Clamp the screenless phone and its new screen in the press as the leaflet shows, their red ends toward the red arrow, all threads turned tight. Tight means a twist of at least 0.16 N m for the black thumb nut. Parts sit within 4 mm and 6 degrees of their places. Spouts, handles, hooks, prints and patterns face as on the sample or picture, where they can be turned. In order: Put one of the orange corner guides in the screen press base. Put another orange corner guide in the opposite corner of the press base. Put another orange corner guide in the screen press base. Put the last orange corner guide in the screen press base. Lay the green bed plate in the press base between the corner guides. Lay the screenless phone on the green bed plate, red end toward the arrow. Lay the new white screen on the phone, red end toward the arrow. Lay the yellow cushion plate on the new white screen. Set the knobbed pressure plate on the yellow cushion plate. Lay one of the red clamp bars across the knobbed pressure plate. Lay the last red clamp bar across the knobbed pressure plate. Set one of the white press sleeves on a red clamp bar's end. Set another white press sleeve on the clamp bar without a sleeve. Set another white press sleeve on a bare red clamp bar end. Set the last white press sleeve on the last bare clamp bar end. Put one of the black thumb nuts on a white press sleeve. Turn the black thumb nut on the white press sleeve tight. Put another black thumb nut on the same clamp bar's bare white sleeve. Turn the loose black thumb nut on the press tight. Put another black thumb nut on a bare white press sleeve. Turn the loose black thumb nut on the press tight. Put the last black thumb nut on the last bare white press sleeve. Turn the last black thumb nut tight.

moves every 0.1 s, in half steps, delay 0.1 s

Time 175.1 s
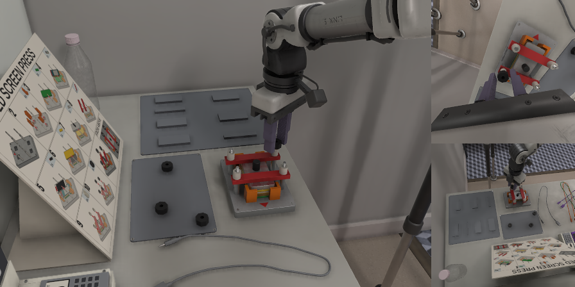C535 R531615408500600500443500418030e575522336

R500500500500394500500
R500500500500394500500
R500500500500392500500
R500500500500392500500
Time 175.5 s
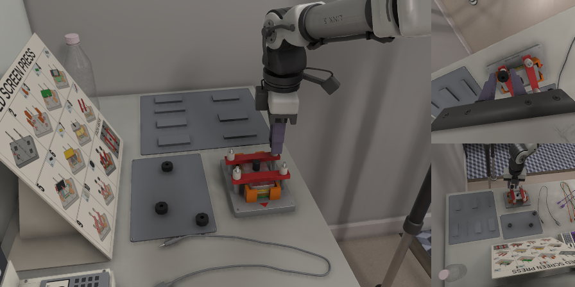C535 R531615408500600500516500401030e575521337

R500500500500394500500
R500500500500394500500
R500500500500392500500
R500500500500392500500e500506497
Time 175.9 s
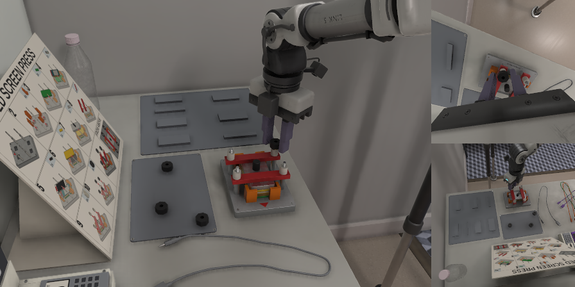C535 R531615408500600500581500442030e575521337

R500500500500392500500
R500500500500392500500
R500502500500394500500
R500500500500394500500
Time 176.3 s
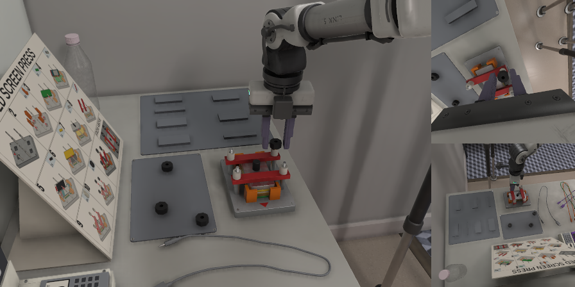C535 R531615408500600500599500517030e575522336

R500500500500392500500
R500500500500392500500
R500500500500394500500
R500500500499394501500
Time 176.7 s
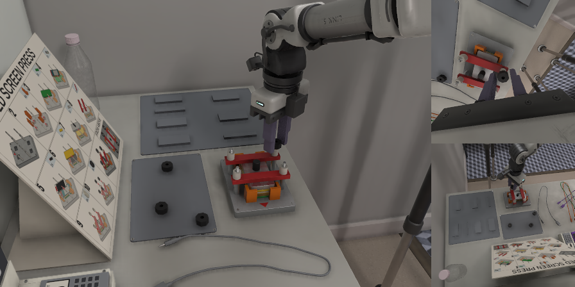C535 R531615408500600500558500581030e575521336

R500500500499392501500
R500500500500392500500
R500500500500392500500
R500500500500392500500
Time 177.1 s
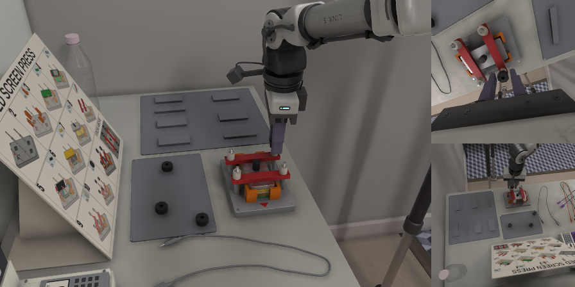C535 R531615408500600500483500599030e575521337

R500500500500394500500
R500500500500394500500e501506499
R500500500500392500500
R500500500500392500500
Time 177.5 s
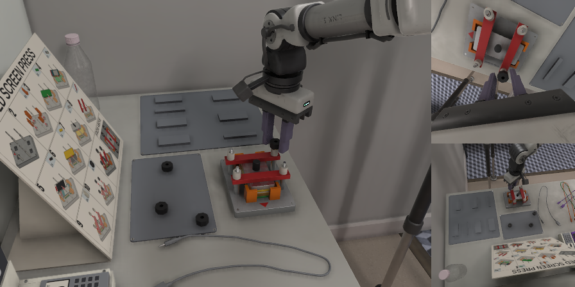C535 R531615408500600500413500550030e575521337

R500500500500400500500
R500500500500436500500
hold
hold
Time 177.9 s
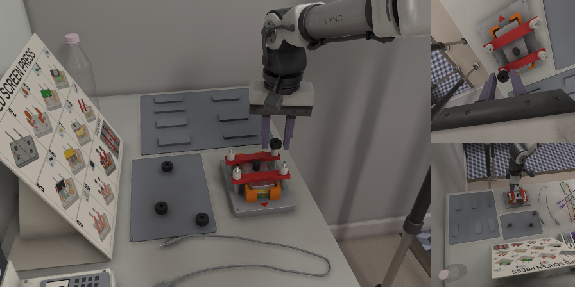C535 R531615408500600500400500504030e575521337

R500500500500500500485
hold
hold
hold
hold
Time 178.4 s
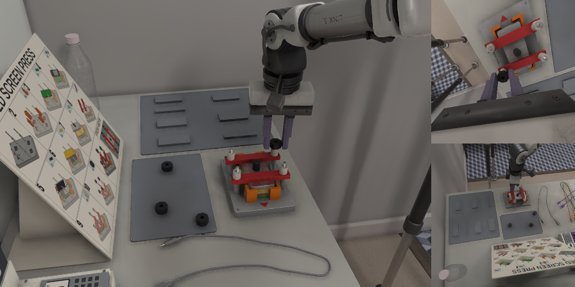C535 R531615408500600500400500504021e575521337

hold
hold
R500500500500500500490
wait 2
R500500500499548499500
R500500500500594500500
R500500500500612500500
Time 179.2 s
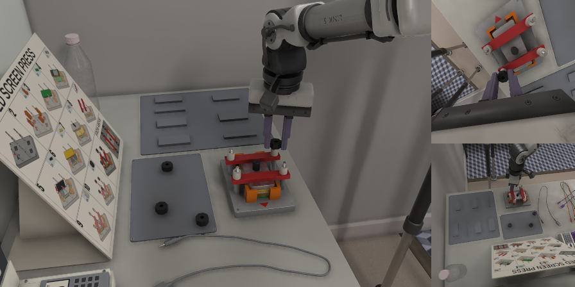C535 R531615408500600500407500536021e575521337

R500500500500614500500
R500500500500614500500
R500500500500614500500
R500500500500614500500
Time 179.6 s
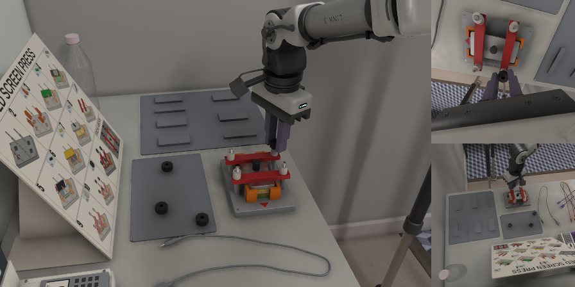C535 R531615408500600500464500593021e575521337

R500500500500614500500
R500500500500614500500
R500500500500614500500
R500500500500614500500
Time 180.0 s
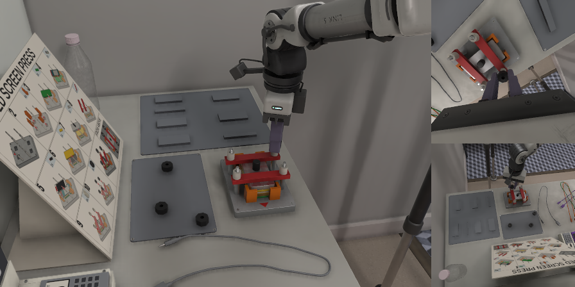C535 R531615408500600500545500589021e575521337

R500500500500616500500
R500500500500616500500e502508496
R500500500500614500500
R500500500500614500500
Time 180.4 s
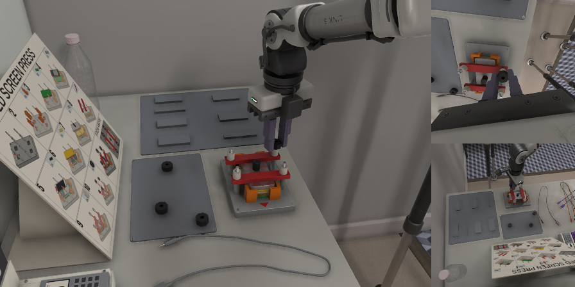C535 R531615408500600500596500526021e575522336

R500500500499614499500
R500500500499614499500
R500500500500614500500
R500500500500614500500
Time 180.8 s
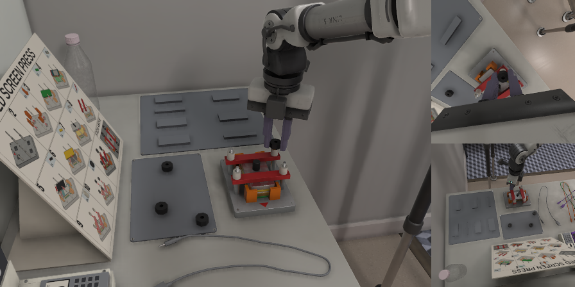C535 R531615408500600500584500446021e575521336

R500500500499614499500
R500500500499614499500
R500500500500614500500
R500500500500616500500
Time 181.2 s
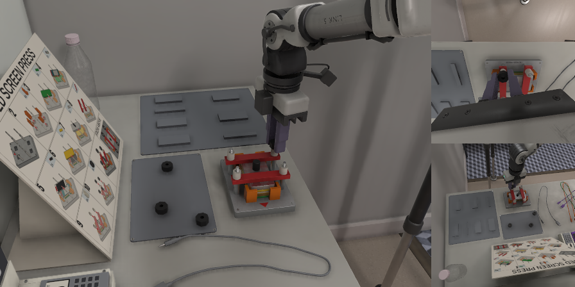C535 R531615408500600500517500401021e575521337

R500500500499616499500
R500500500499614499500e499506499
R500500500500606500510
R500500500500568500509
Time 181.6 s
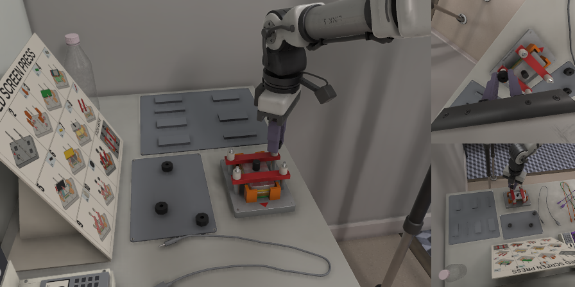C535 R531615408500600500439500421021e575522336

hold
R500500500500504500500
R500500500500494500500
R500500500500456500500
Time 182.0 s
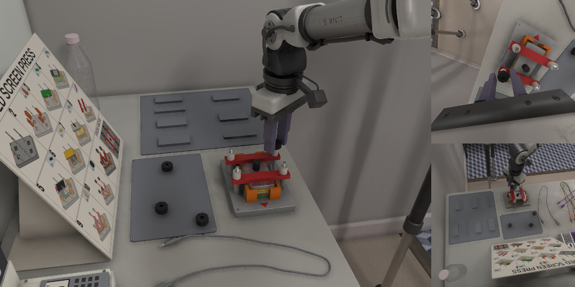C535 R531615408500600500432500427030e575522336

R500500500500416500500
R500500500500396500500
R500500500500394500500
R500500500500392500500
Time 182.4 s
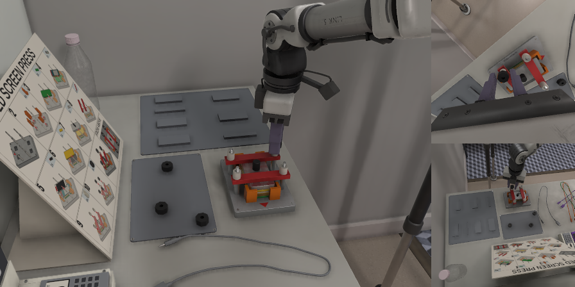C535 R531615408500600500502500400030e575522337

R500500500500392500500
R500500500500392500500
R500500500500394500500
R500500500500394500500
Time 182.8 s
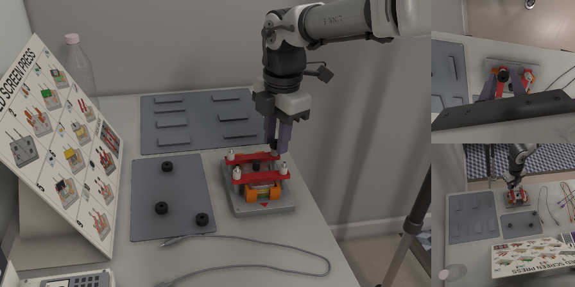C535 R531615408500600500566500424030e575521337

R500500500500392500500
R500500500500392500500
R500500500500394500500
R500500500500394500500e500506500
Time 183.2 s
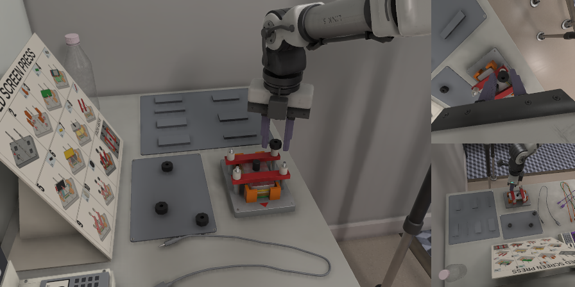C535 R531615408500600500600500493030e575521337

R500500500500392500500
R500500500500392500500
R500500500500392500500
R500500500499392501500
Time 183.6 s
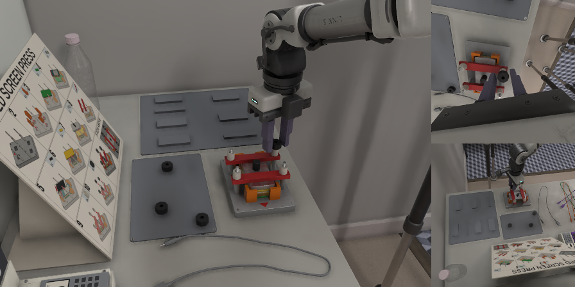C535 R531615408500600500575500566030e575521337

R500500500499394501500
R500500500500394500500
R500500500500392500500e500506497
R500500500500392500500
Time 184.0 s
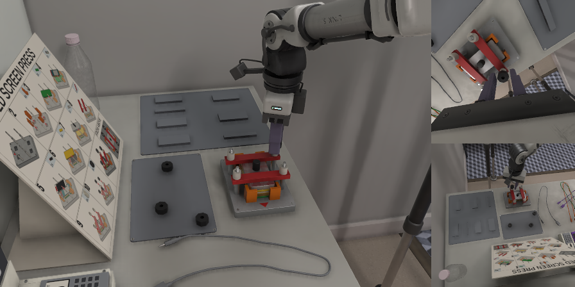C535 R531615408500600500507500600030e575521337

R500500500500394500500
R500500500500394500500
R500500500500392500500
R500500500500392500500
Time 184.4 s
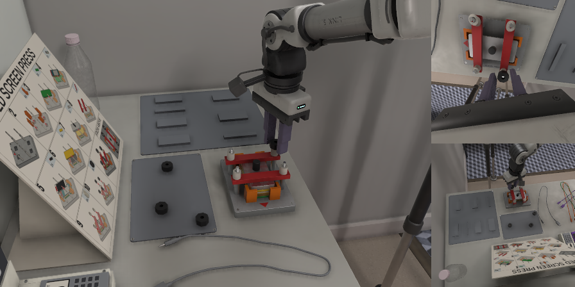C535 R531615408500600500427500569030e575522336

R500500500499392501500
R500500500499394501500
R500500500500400500500
R500500500501436499500
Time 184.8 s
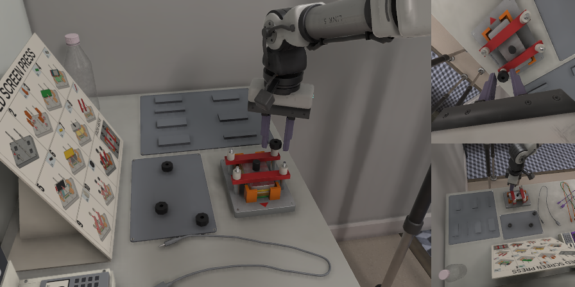C535 R531615408500600500400500509030e575521337

R500500500500476500500
hold
R500500500500500500485
hold
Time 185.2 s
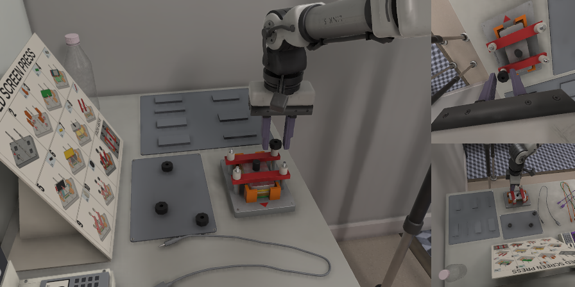C535 R531615408500600500400500498030e575521336

hold
hold
hold
hold
R500500500500548500500
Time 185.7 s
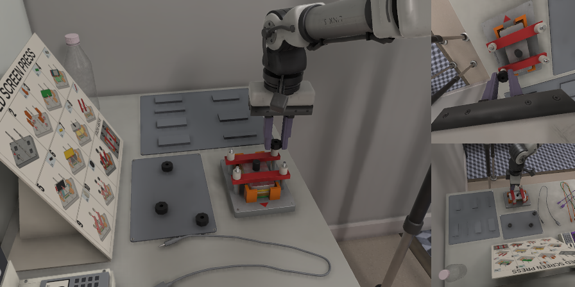C535 R531615408500600500400500498021e575521336

R500500500500594500490
R500500500500612500500
R500500500500614500500
R500500500500500500500
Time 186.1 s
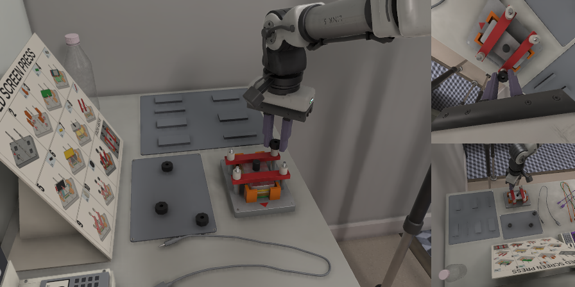C535 R531615408500600500424500566021e575521337

hold
hold
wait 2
R500500500500500500500
R500500500500510500500
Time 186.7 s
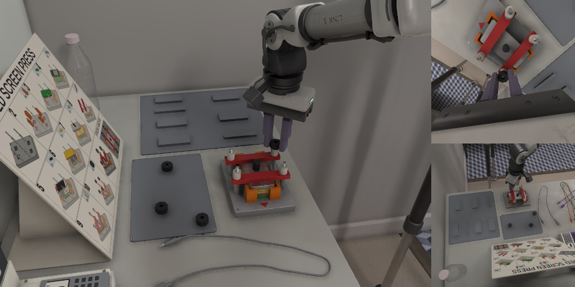C535 R531615408500600500413500549021e575521337

R500500500500520500500
R500500500500518500500
hold
hold
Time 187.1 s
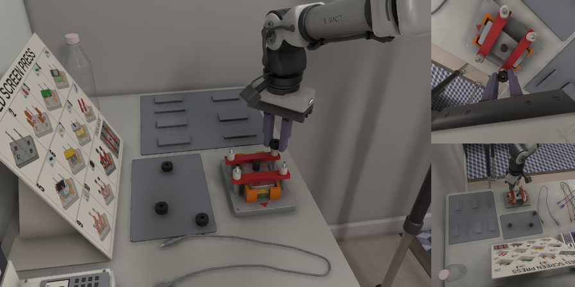C535 R531615408500600500418500557021e575521337

R500500500500502500511
hold
hold
hold
